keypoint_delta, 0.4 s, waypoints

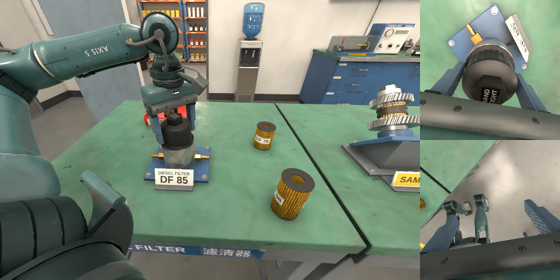R 441 88 37, 0 100 0, 83 0 -56, 110. L -86 226 347, 1 100 0, -76 0 -66, 82. Base. Head 34 36. Camera 339, 0 59 81, 100 0 0

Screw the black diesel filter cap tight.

L500500500513500512487501488 E499500
